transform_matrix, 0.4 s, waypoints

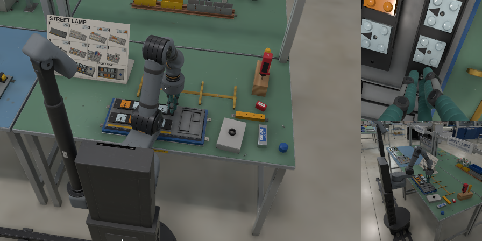R 468 -100 66, -1 -1 -100, 52 85 -1, 12. Base. Camera -784 -263 1453, 65 6 -76, 14 -99 3
matrix: -0.853 0.522 -0.007 0.468 0.522 0.853 -0.006 -0.100 0.003 -0.009 -1.000 0.066; gripper: 0.012
base: 0.000 0.000 0.000

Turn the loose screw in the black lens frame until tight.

matrix: -0.920 -0.391 -0.006 0.469 -0.391 0.920 -0.010 -0.100 0.010 -0.006 -1.000 0.066
